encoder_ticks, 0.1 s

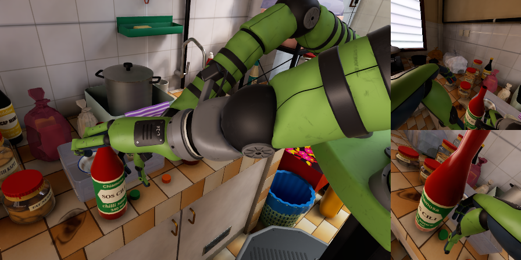R joints -38 73 -16 74 -62 37 104, 733 80 89, 3 -1 -100, 91 -40 3, 59, tips 15 4 146, 23 78 144, 6 78 144. L joints 41 23 36 117 -8 -10 14, 685 253 335, 33 -56 -76, -93 -33 -16, 118, tips 15 27 141, 23 -110 144, 6 -110 144. Torso joints 581. Camera 571 583 607, 1 -84 -55, -99 -7 9
1618,2878,1862,2885,1344,2472,3229,59,15,4,146,23,78,144,6,78,144,2512,2305,2462,3379,1962,1936,2211,118,15,27,141,23,-110,144,6,-110,144,581

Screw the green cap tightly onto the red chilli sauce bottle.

1618,2933,1840,2862,1333,2448,3272,50,15,7,146,23,72,143,6,72,143,2512,2305,2462,3379,1962,1936,2211,118,15,27,141,23,-110,144,6,-110,144,581
